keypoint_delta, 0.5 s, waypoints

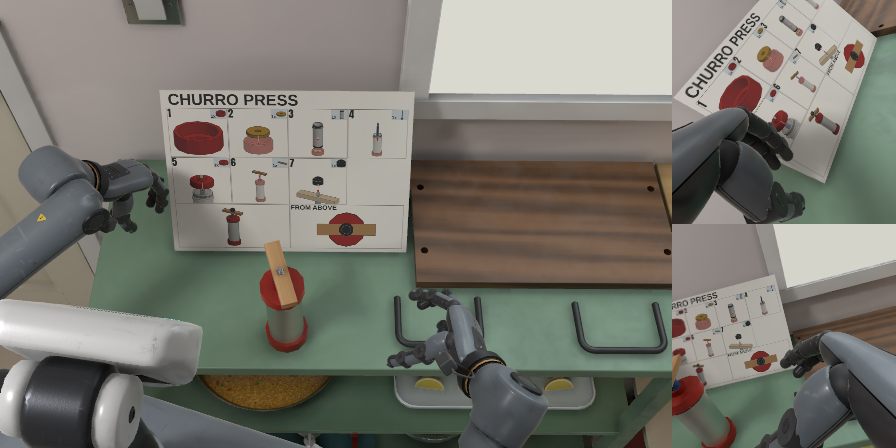R 109 1021 492, -70 65 29, 39 1 92, 88, tips 17 -5 123, 28 99 125, 6 99 125, -13 40 66. L -309 1060 717, 0 100 -1, -60 -1 -80, 36, tips 17 -20 123, 26 -73 125, 6 -73 125, -13 -40 67. Base. Camera 1223, 0 84 55, 100 0 0

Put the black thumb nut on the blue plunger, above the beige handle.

R500500500499500496502501505t500500500m500500500r500500499 L447599634517500488481500515t500500500i500500500m500500500r500500499 B500500500
